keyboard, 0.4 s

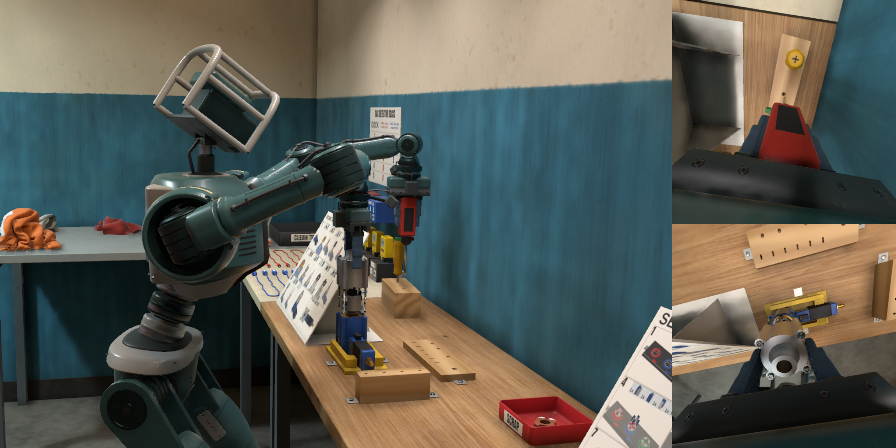R 44 329 1736, 0 100 0, 24 0 -97, 57. L 198 292 2120, -1 100 1, 99 0 13, 42. Base. Camera 548, 0 14 99, 100 -2 0

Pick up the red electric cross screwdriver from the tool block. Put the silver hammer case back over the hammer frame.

R> d1 f24 q1 x10 L> x10
